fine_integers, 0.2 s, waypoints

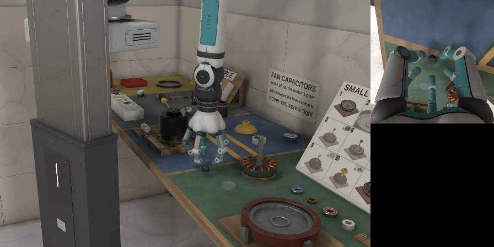R 150 -320 43, 0 0 -100, 53 -84 0, 56, tips 0 -36 146, 34 -11 146, 21 29 146, -21 29 146, -34 -11 146. Base. Camera -742 -1060 544, 69 64 -32, 68 -73 2
14998,-32038,4328,30151,8743,-20,5592,0,-3566,14645,3419,-1135,14618,2129,2903,14613,-2142,2922,14631,-3392,-1115,14639,0,0,0

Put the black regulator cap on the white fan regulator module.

14963,-32030,4268,30155,8736,-27,5594,0,-3565,14649,3427,-1145,14613,2137,2909,14607,-2153,2923,14626,-3389,-1161,14634,-14,0,1
